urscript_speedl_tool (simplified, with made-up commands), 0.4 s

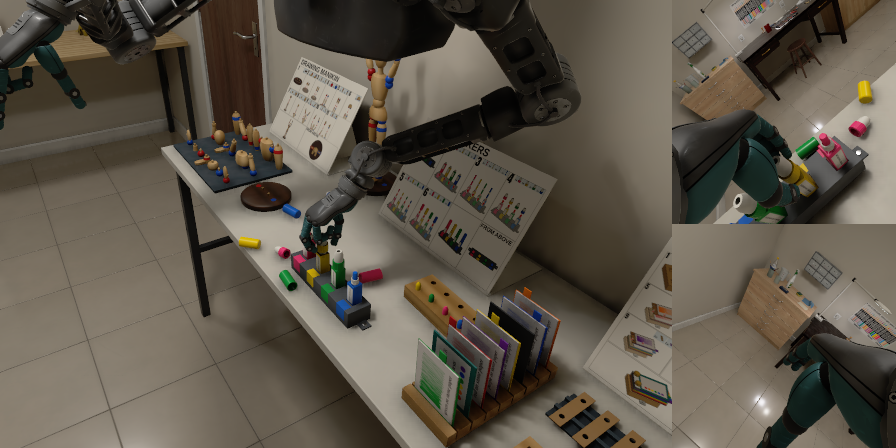R -443 283 743, 0 100 0, -74 0 -67, 96, tips 15 -12 123, 23 106 124, 6 106 125, -10 40 66. L -22 668 953, 0 100 1, 92 -1 39, 34, tips 15 -22 125, 23 -71 126, 6 -72 126, -10 -40 66. Base. Camera 1585, 1 54 84, 100 -1 0

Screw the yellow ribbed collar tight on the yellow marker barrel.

right: speedl(in_tool([0.000, 0.000, 0.000, 0.00, 0.00, 0.00]), a=5)
right: rq_move(0)
right: set_thumb([0.000, 0.000, 0.000])
right: set_index([0.000, 0.000, 0.000])
right: set_middle([0.000, 0.000, 0.000])
right: set_ring([0.000, 0.000, 0.000])
left: speedl(in_tool([0.000, 0.000, -0.002, 0.01, 0.01, -1.00]), a=5)
left: rq_move(164)
left: set_thumb([0.000, 0.000, 0.000])
left: set_index([0.000, 0.000, 0.000])
left: set_middle([0.000, 0.000, 0.000])
left: set_ring([0.000, 0.000, 0.000])
set_base([0.000, 0.000, 0.000])
